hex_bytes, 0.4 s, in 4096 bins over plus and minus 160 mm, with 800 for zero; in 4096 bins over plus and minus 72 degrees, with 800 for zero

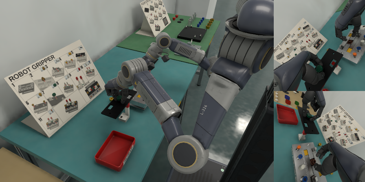R 20 591 827, 0 100 0, -96 0 -28, 21, tips 15 29 124, 24 65 125, 6 65 125, -10 40 66, -22 39 60. L -69 551 650, 0 100 0, 65 0 -76, 17, tips 15 -30 124, 23 -63 125, 5 -62 126, -10 -43 56, -22 -42 51. Base. Camera 701, 0 62 79, 100 -1 0

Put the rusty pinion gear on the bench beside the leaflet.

7FA80495E7FB7F0800C74800800800800800800800800800800800800800800800800800800800800800F807F1806809800800800800800800800800800800800800800800800
